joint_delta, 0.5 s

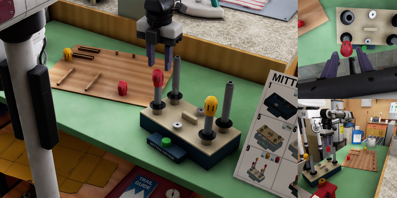R joints -29 107 73 126 67 92 -96, 529 -228 222, 1 -4 -100, -7 -100 4, 40. Torso joints 614. Base. Camera -363 -627 768, 75 36 -56, 45 -90 2

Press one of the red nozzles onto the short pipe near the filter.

R500502497497495503501460 B500500500
